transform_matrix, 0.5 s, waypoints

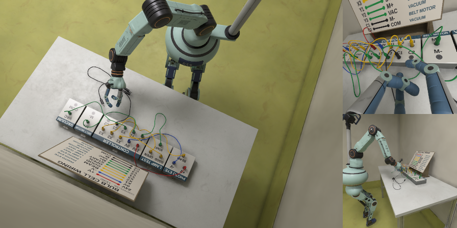R 418 -386 125, 84 3 -54, -40 -64 -66, 33, tips 0 28 102, 20 11 147, -19 11 147. Base. Camera 889 -211 1531, -31 8 -95, -9 99 11
matrix: 0.368 -0.396 0.841 0.418 -0.768 -0.639 0.035 -0.386 0.524 -0.659 -0.540 0.125; gripper: 0.033; thumb: 0.000 0.028 0.102; index: 0.020 0.011 0.147; middle: -0.019 0.011 0.147
base: 0.000 0.000 0.000

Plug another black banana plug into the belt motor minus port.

matrix: 0.532 -0.197 0.823 0.408 -0.469 -0.878 0.093 -0.401 0.705 -0.436 -0.560 0.118; thumb: 0.000 0.029 0.102; index: 0.021 0.011 0.146; middle: -0.020 0.011 0.148
